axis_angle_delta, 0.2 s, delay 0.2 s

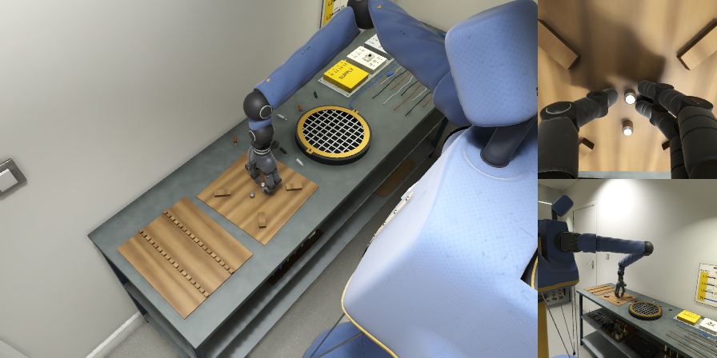R 661 -135 27, 0 0 -100, -100 3 0, 25, tips 0 -24 177, 15 23 178, -15 23 178. Camera 45 555 1233, 40 -47 -79, -76 -65 0

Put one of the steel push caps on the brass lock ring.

position: 0.0 0.0 -0.2; rotation: 0.21 0.98 -0.04 0.2; gripper: 1.7; thumb: 0.0 0.4 0.0; index: 0.0 -0.4 0.0; middle: 0.0 -0.4 0.0
